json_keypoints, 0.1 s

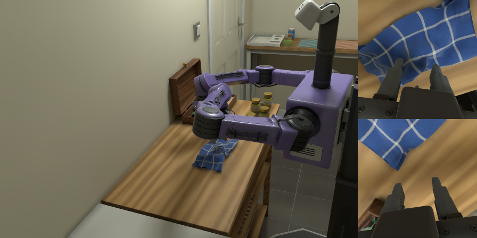R 540 15 879, 2 4 -100, 51 86 4, 48. L 421 100 878, 2 3 -100, -52 -86 -4, 47. Base. Camera -166 1277 1642, 50 -74 -45, -85 -53 -7
{"right": {"points": [536.9, 11.0, 998.5, 522.3, -13.7, 877.2, 556.9, 44.6, 880.1]}, "left": {"points": [418.0, 96.2, 997.9, 403.6, 71.8, 876.7, 438.0, 128.8, 879.4]}, "base": [0.0, 0.0, 0.000]}

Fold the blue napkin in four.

{"right": {"points": [525.1, 8.0, 995.4, 515.2, -18.9, 874.0, 538.6, 44.7, 877.0]}, "left": {"points": [407.5, 62.2, 995.8, 398.3, 36.3, 874.5, 420.6, 97.3, 877.2]}}
